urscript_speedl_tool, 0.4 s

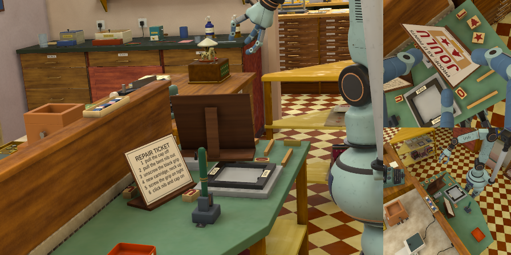R 152 251 1927, -52 79 32, 85 51 15, 66, tips 0 -41 147, 35 21 147, -35 21 147. Base. Camera 650, -2 26 96, 100 8 0

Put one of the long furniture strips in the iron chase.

speedl(in_tool([0.000, 0.000, 0.000, 0.00, 0.00, 0.00]), a=5)
rq_move(137)
set_thumb([0.000, 0.000, 0.000])
set_index([0.000, 0.000, 0.000])
set_middle([0.000, 0.000, 0.000])
set_base([0.026, -0.078, 0.001])
